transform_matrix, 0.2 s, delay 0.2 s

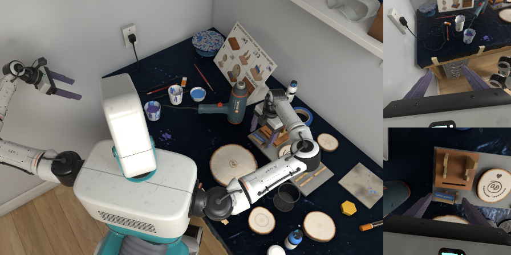R 516 -359 42, -5 5 -100, -68 -73 0, 96. L 470 478 182, 45 -48 -75, -73 -68 0, 96. Base. Camera -317 -255 1197, 57 15 -81, 25 -97 0
right matrix: 0.732 -0.679 -0.049 0.516 -0.677 -0.734 0.048 -0.359 -0.069 -0.002 -0.998 0.042; gripper: 0.096
left matrix: 0.515 -0.729 0.451 0.470 -0.550 -0.684 -0.478 0.478 0.657 -0.002 -0.754 0.182; gripper: 0.096
base: 0.000 0.000 0.000

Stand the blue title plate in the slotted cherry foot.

right matrix: 0.732 -0.680 -0.048 0.516 -0.678 -0.734 0.048 -0.359 -0.068 -0.003 -0.998 0.027
left matrix: 0.515 -0.729 0.452 0.470 -0.550 -0.685 -0.478 0.478 0.657 -0.003 -0.754 0.182
